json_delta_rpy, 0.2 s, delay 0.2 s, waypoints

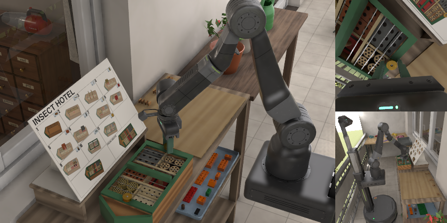R 455 129 942, 0 0 -100, 67 -74 0, 37. Base. Camera -93 1282 1995, 35 -74 -58, -90 -43 0

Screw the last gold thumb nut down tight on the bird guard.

{"arm": {"position": {"x": -0.5, "y": -0.6, "z": 0.7}, "rotation": {"roll": 0.0, "pitch": 0.0, "yaw": 45.6}}, "base": {"forward": 0.2, "left": -0.7, "turn_left": 0.0}}
